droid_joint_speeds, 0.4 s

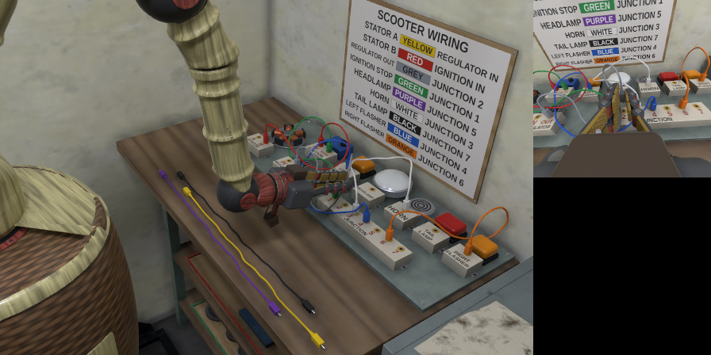R joints 102 36 65 71 0 -65 2, -117 -695 108, -19 -93 -30, -98 22 -4, 11. Torso joints 387. Base. Camera -707 133 806, 58 -59 -56, -71 -71 0

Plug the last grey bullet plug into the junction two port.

[0.01, 0.13, -0.01, -0.10, -0.03, -0.01, 0.07, 1.00, 0.000, 0.000, 0.000, 0.000]
